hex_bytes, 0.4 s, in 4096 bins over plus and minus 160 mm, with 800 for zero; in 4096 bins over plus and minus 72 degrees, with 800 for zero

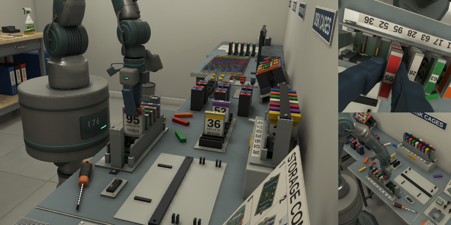R -103 356 985, -1 100 1, 30 -1 95, 14. Base. Camera 1343, 1 34 94, 100 -2 0

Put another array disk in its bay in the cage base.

7F980695F800800800FF7800800800
